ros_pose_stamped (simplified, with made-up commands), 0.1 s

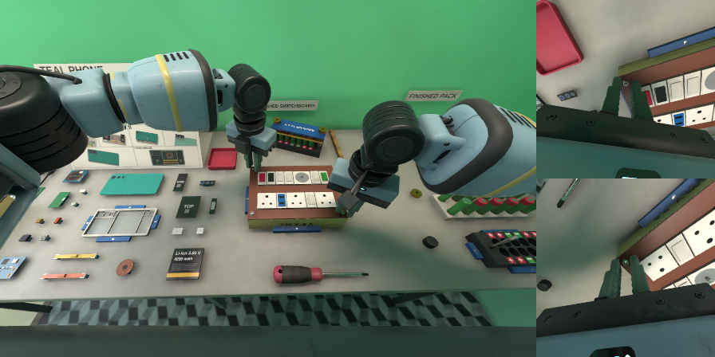R 429 -175 70, 0 0 -100, 44 90 0, 15. L 568 40 70, 0 0 -100, -51 -86 0, 16. Base. Head 0 50. Camera 204 0 447, 64 0 -77, 0 -100 0
right_pose: {position: {x: 0.4295, y: -0.1751, z: 0.0703}, orientation: {x: -0.226, y: -0.974, z: 0.002, w: 0.000}}
right_gripper: {position: 0.0154}
left_pose: {position: {x: 0.5680, y: 0.0404, z: 0.0704}, orientation: {x: -0.964, y: 0.265, z: 0.000, w: 0.002}}
left_gripper: {position: 0.0159}
base: {forward: 0.0000, left: 0.0000, turn_left: 0.000}
head: {pan: 0.001, tilt: 0.874}

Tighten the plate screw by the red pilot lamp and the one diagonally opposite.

right_pose: {position: {x: 0.4294, y: -0.1751, z: 0.0703}, orientation: {x: 0.020, y: -1.000, z: 0.002, w: 0.000}}
left_pose: {position: {x: 0.5679, y: 0.0405, z: 0.0701}, orientation: {x: -1.000, y: 0.024, z: 0.001, w: 0.002}}
head: {pan: 0.003, tilt: 0.873}
